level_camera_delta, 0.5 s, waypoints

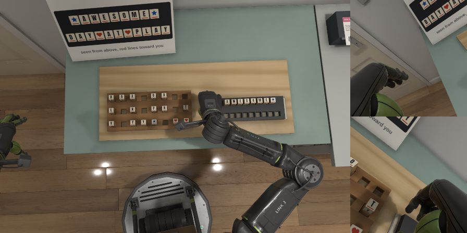R 94 969 185, 0 100 0, -4 0 100, 20, tips 15 23 124, 15 71 126, 6 43 73, -10 39 65, -21 39 58. L -459 816 60, 0 100 0, 20 0 -98, 96, tips 15 12 123, 21 -106 124, 4 -106 125, -13 -107 122, -28 -104 102. Base. Camera 1060, -1 99 15, 100 1 0

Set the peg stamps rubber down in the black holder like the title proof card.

R336504455500500500499t500499500i500500500m500501501r500501501l500500502 L499500499 B500500500
